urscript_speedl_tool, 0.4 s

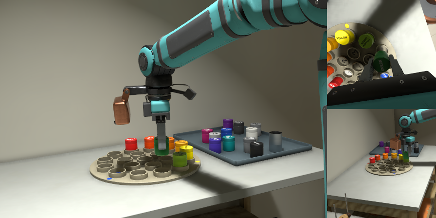R -17 263 988, 0 100 0, 5 0 -100, 40. Camera 362, -1 17 99, 100 5 0

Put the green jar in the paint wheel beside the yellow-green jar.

speedl(in_tool([-0.001, 0.002, 0.001, 0.00, 0.00, 0.00]), a=5)
rq_move(176)
